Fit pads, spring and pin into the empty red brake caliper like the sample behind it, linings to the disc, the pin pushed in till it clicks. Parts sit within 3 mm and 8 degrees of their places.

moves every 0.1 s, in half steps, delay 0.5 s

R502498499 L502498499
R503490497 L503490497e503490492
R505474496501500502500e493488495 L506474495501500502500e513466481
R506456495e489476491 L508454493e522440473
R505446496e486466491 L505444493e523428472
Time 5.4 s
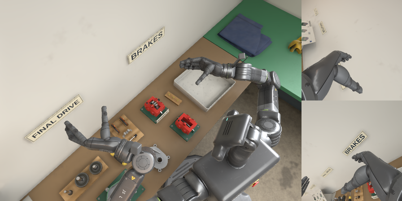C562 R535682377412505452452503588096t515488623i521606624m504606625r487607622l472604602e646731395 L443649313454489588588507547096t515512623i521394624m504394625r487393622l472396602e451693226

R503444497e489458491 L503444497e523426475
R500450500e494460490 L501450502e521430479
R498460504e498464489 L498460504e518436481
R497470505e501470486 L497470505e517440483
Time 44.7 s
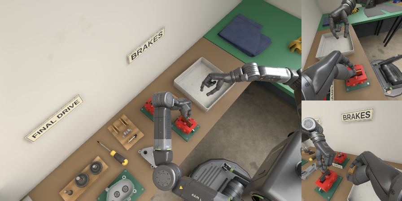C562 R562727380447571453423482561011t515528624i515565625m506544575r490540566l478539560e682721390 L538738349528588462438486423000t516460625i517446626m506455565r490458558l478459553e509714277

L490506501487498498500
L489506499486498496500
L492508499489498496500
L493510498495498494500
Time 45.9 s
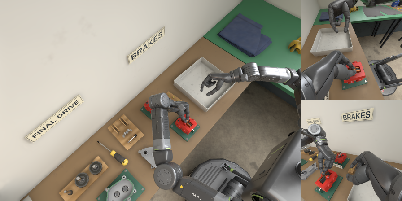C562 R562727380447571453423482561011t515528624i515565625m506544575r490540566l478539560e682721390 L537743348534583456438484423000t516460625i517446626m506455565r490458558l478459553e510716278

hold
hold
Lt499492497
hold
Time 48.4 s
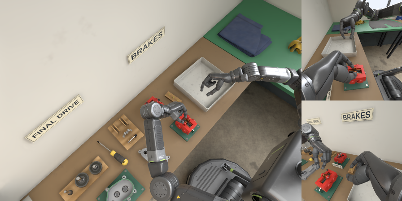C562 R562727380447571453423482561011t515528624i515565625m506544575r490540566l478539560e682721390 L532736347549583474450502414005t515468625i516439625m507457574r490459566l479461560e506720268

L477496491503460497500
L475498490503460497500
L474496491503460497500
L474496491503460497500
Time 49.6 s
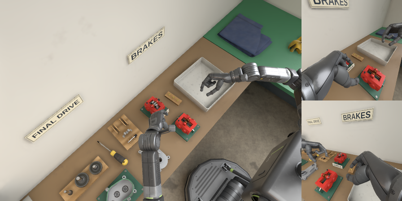C562 R562727379447571453423482561011t515528624i515565625m506544575r490540566l478539560e682721390 L513735344555580525531508405033t515487625i515420625m507457574r490460566l479461560e501724236

L475500493503460497500
L475500493503460497500
L475502493503460497500
L475502493503460497500
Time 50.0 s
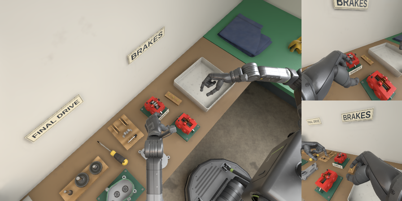C562 R562727379447571453423482561011t515528624i515565625m506544575r490540566l478539560e682721390 L507734343547578541556509418033t515487625i515420625m507457574r490460566l479461560e501724229

L475504493503460497500
L475504495503460497500
L478504496503460497500
L478506496502460496500
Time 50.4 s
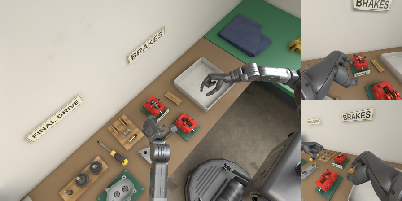C562 R562727379447571453423482561011t515528624i515565625m506544575r490540566l478539560e682721390 L501735343535576554577510437033t515487625i515420625m507457574r490460566l479461560e502725225

L478506496503460497500
L478506496503460497500e505516527
L479508494503460497500e506514532
L479508494503460497500e507514536
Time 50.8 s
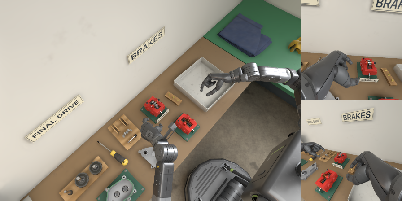C562 R562727379447571453423482561011t515528624i515565625m506544575r490540566l478539560e682721390 L495736342520575564592509461033t515487625i515420625m507457574r490460566l479461560e503729226

L480510496503460497500
L482508497503460497500
L482510497500460497500
L479512497500460497500
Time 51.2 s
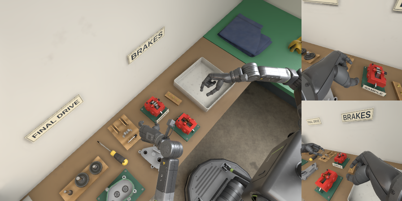C562 R562727379447571453423482561011t515528624i515565625m506544575r490540566l478539560e682721390 L490737341502573568599507489033t515487625i515420625m507457574r490460566l479461560e505733231

L473518497503460497500
L466526495503460497500e512510538
L461534494503460497500
L459538496503460497500
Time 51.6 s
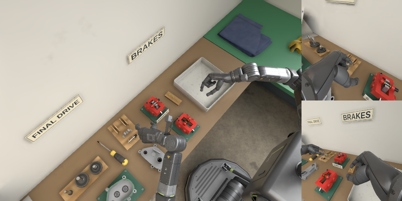C562 R562727379447571453423482561011t515528624i515565625m506544575r490540566l478539560e682721390 L485739341485571568598505517033t515487625i515420625m507457574r490460566l479461560e506736238

L463542497503460497500
L470538497502466499500
L478528496502474499500
L485516495502482499500
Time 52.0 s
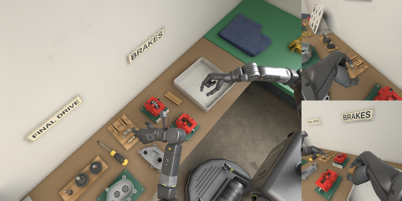C562 R562727380447571453423482561011t515528624i515565625m506544575r490540566l478539560e682721390 L478744340468571562590502544033t515487625i515420625m507457574r490460566l479461560e509739247

hold
L499500498
hold
hold
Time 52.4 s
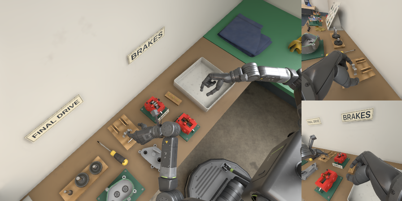C562 R562727380447571453423482561011t515528624i515565625m506544575r490540566l478539560e682721390 L471752339454571554576500565033t515487625i515420625m507457574r490460566l479461560e512742255

L479508497
L459518496498502501500t500498500i500501500
L456530496t500493500i501505500m500500499r500500499l500500499e492494488
L470534497500502500500t500498500i500501500m500499500
L486532496
L496524495m500500501
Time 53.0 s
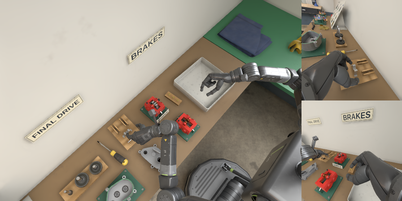C562 R562727380447571453423482561011t515528624i515565625m506544575r490540566l478539560e682721390 L469754339451571551572500569033t515487625i515420625m507457574r490460566l479461560e514743257

L500512497r500500501l500500501
hold
hold
Lt500497500i500503500
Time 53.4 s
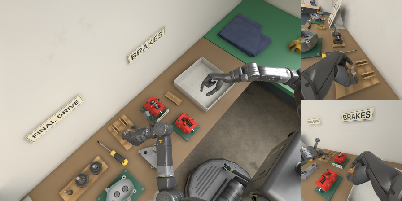C562 R562727380447571453423482561011t515528624i515565625m506544575r490540566l478539560e682721390 L462759339452571551573500568028t515483625i515423625m507457574r490460566l479461559e513742255

Lt500495500i500505500
Lt500495500i500505500
Lt500495500i500505500
Lt500495500i500505500
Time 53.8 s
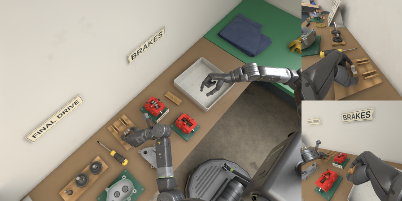C562 R562727379447571453423482561011t515528624i515565625m506544575r490540566l478539560e682721390 L461763339452571552573500568031t515485625i515421625m507457575r490460566l479461560e514743255

Lt500495500i500505500
Lt500498499i500503499l500500499
Lt500494498i501507498m500500497r500500498l500500498
Lr500500497l501500497
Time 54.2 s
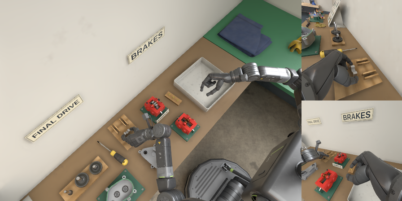C562 R562727380447571453423482561011t515528624i515565625m506544575r490540566l478539560e682721390 L461763339452571552573500568025t515481625i515425625m507457575r490460566l479461560e514743255

Lt501492499i501507499m500500497
Lm500500497r500500497l501500497
Lm500500497r500500497
Lm500500497l500500498
Lt500494499m500500497r500500497l500500498
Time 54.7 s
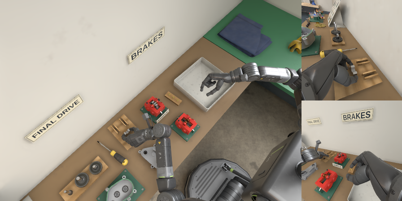C562 R562727380447571453423482561011t515528624i515565625m506544575r490540566l478539560e682721390 L461763339452571552573500568021t515479624i515429625m507457573r490460565l479461559e514743255

hold
hold
L502480499m500499498r499499499l500499499
L503460497
L514438498500506500500
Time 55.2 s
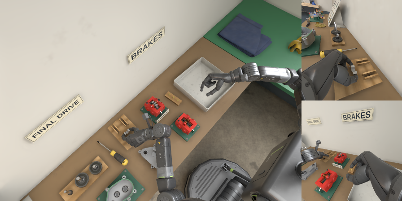C562 R562727380447571453423482561011t515528624i515565625m506544575r490540566l478539560e682721390 L461763339452571552573500568020t515478624i515428625m507457568r491460561l479461555e514743255

L530424501503512500500
L548410503503516500500r500498499e483476496
L559410504503520500500e483476496
L559430504503528500500e485484486
L557454501506534500500e490496474
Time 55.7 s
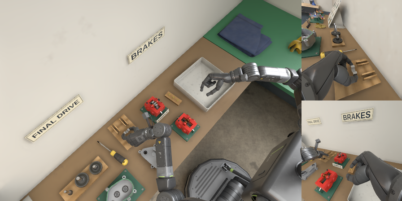C562 R562727380447571453423482561011t515528624i515565625m506544575r490540566l478539560e682721390 L462759339452571552573500568021t515478624i515428625m507456566r490460559l479460553e513742255

L552474502507538499500e494502463
L551486501507540499500e494506457
L552494502506540500500e496506456
L554498504506540500500
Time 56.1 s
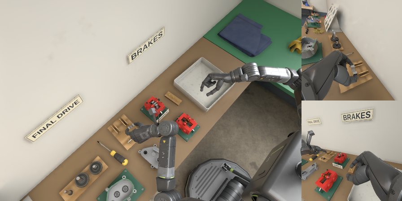C562 R562727379447571453423482561011t515528624i515565625m506544575r490540566l478539560e682720390 L470743340457570557580499560021t515478624i515428625m507456565r490458558l479460553e510738254

L554498504507540499500
L555500502507540499500
L555498502506540500500
L556498504506540500500
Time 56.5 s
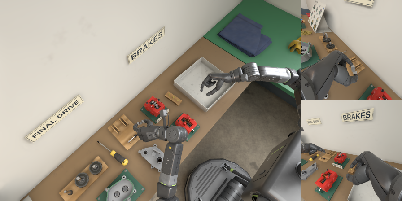C562 R562727380447571453423482561011t515528624i515565625m506544575r490540566l478539560e682721390 L482736341474568569592497538021t515478624i515428625m507456565r490458558l479460553e508738248

L561498506507540499500
L565498507507540499500e498494470
L566498506506540500500
L566498506506540500500
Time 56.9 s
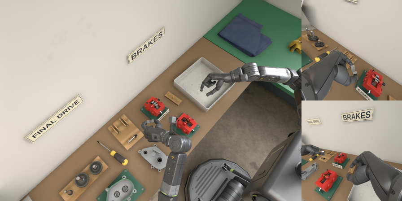C562 R562727380447571453423482561011t515528624i515565625m506544575r490540566l478539560e682721390 L494736343494565576599496511021t515478624i515428625m507456565r490458558l479460553e508740239

L568500508507542499500
L566498509507540499500
L565500507506540500500
L565500507506540500500
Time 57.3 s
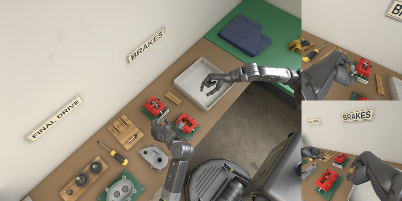C562 R562727379447571453423482561011t515528624i515565625m506544575r490540566l478539560e682721390 L507736344516561577598497483021t515478624i515429625m507456565r490458558l479460553e509740232

L556504507504534499500
L548508506504528499500
L541520504504520499500
L535528504503514500500
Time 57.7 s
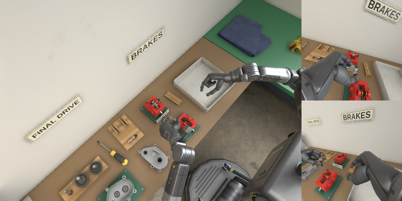C562 R562727379447571453423482561011t515528624i515565625m506544575r490540566l478539560e682721390 L521736346537558573590498456021t515478624i515429625m507456565r490458558l479460553e508739229

L520522501
L507508499
hold
hold
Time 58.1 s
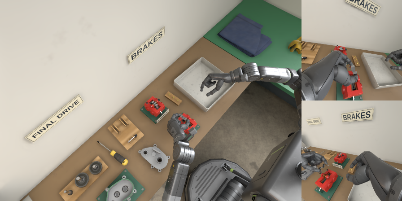C562 R562727379447571453423482561011t515528624i515565625m506544575r490540566l478539560e682721390 L533737348554556563576500435021t515478624i515428625m507456565r490458558l479460553e508738229

hold
L500502497500502500500
L500508494
L499512496499502498500e496496493
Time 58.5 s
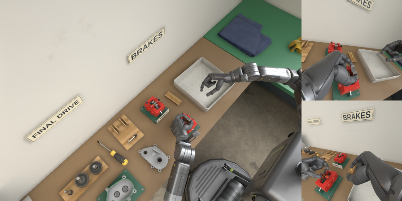C562 R562727379447571453423482561011t515528624i515565625m506544575r490540566l478539560e682721390 L538742348557555560572501431021t515478624i515428625m507456565r490458558l479460553e509741229

L500514497e498498494
L499512498
L502508499
L500504497
L500504497
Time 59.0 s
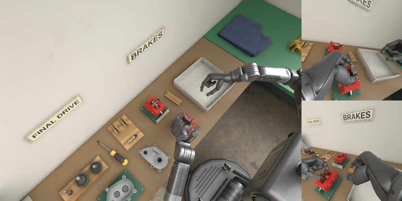C562 R562727379447571453423482561011t515528624i515565625m506544575r490540566l478539560e682721390 L538742348558555560572500430021t515478624i515428625m507456565r490458558l479460553e510740229

L498502494
L498500494
L498500494
hold
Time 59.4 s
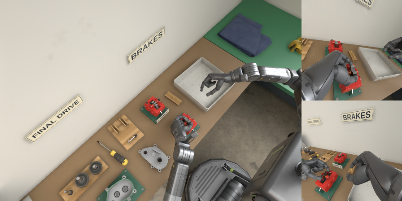C562 R562727379447571453423482561011t515528624i515565625m506544575r490540566l478539560e682721390 L538745348558555559571500430021t515478624i515428625m507456565r490458558l479460553e509740228

L499500498497500505500
L500500500492500509500
L503502500489500512500
L503502500488500510500
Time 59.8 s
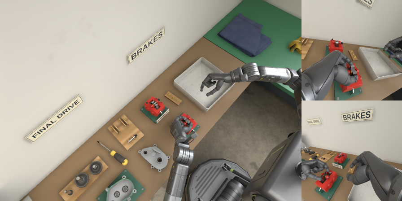C562 R562727379447571453423482561011t515528624i515565625m506544575r490540566l478539560e682721390 L538746347558555559571500430021t515478624i515428625m507456565r490458558l479460553e510740227

L502502499491500508500
L502504499494500505500
L502504499497500505500
L500502500495500507500t501493499l500499500
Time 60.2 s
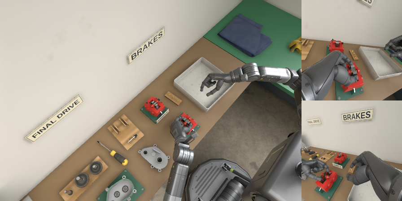C562 R562727379447571453423482561011t515528624i515565625m506544575r490540566l478539560e682721390 L537747347557559558571500430021t515478624i515429625m507456565r490458558l479460553e509740228

L503500500492500507500
L503500500491500508500
hold
hold
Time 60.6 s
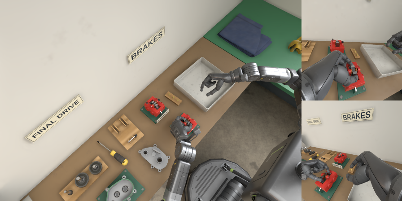C562 R562727379447571453423482561011t515528624i515565625m506544575r490540566l478539560e682721390 L538748347553565554571500430021t515478624i515429625m507456565r490458558l479460553e508739231

hold
Lt500497500i500503500
Lt501500500i500501500
Lt500501500i500499500
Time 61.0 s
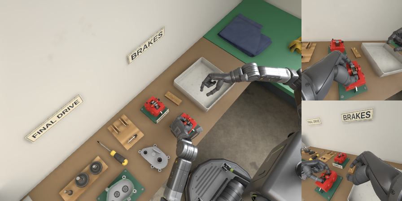C562 R562727379447571453423482561011t515528624i515565625m506544575r490540566l478539560e682721390 L538749347550570551571500430021t515478624i515429625m507456565r490458558l478459553e508738233

Lt500502500i500498500
Lt500502500i500498500
Lt500503500i500497500
Lt500505500i500496500m500501503r500500502l500501502
Lm500501506r500500503l500501504
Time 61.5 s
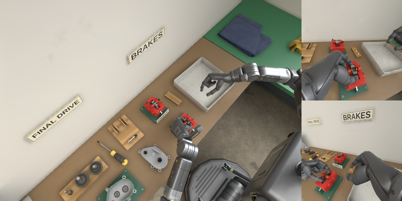C562 R562727379447571453423482561011t515528624i515565625m506544575r490540566l478539560e682721390 L538749347549571550571500430022t515479625i515428626m507456565r490458558l478459553e507738234

Lm500501507r500500504
L502498499t499501500i500499500m500500505r500499503l500500502
Li500498500m500500503r500500502l500500502
Lr500500502
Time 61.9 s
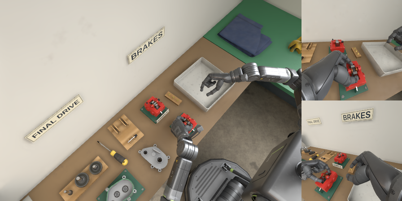C562 R562727379447571453423482561011t515528624i515565625m506544575r490540566l478539560e682721390 L538749347549571550571500430025t516481625i515426625m507456565r490458558l478459553e507738234

L500486500i500499500m500500501
L499462498
L484446485501500502500r500501501l501501501
L455450460
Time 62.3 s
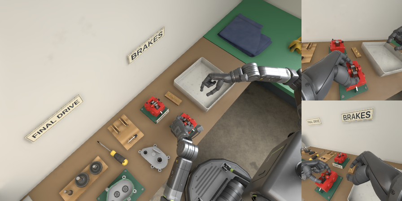C562 R562727379447571453423482561011t515528624i515565625m506544575r490540566l478539560e682721390 L538749347549571550571500430030t515485625i515423625m507457572r490458562l478460557e507738234

L428462438503502503500r500501501e480446416
L416468427r500501501e486440398
R489500491499500498500 L415474423503502503500e497440396
R469508482499502498500 L414476426503502503500r500501501
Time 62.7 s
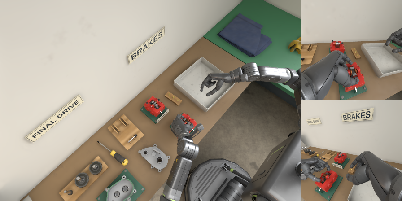C562 R562727379447571453423482561011t515528624i515565625m506544575r490540566l478539560e682721390 L538744347549571550571500430030t515485625i515422625m507457574r490458564l478460558e507737235

R445514471497504497500 L414476426505502503500
R423518461497504497500 L413476427
R408516452495506497500 L413476427503500503500
R402514448495506497500 L413476427503500503500
